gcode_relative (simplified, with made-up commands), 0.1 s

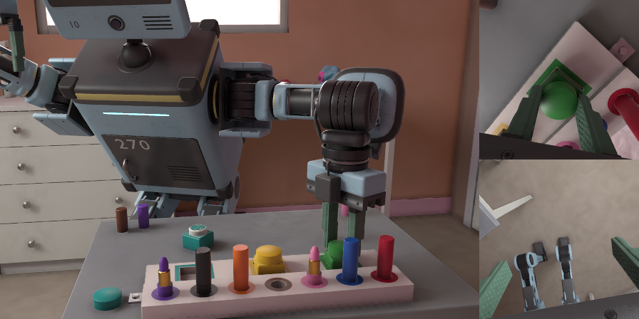R 454 -166 303, 0 0 -100, 0 -100 0, 110. L 555 502 48, 0 0 -100, 65 76 0, 37. Base. Camera 1221 516 346, -94 -24 -25, -25 97 -1

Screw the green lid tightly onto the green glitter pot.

T2 G91 G1 X0.3 Y-0.3 Z-0.1 A0.1 B0.0 C-12.5 S26.8
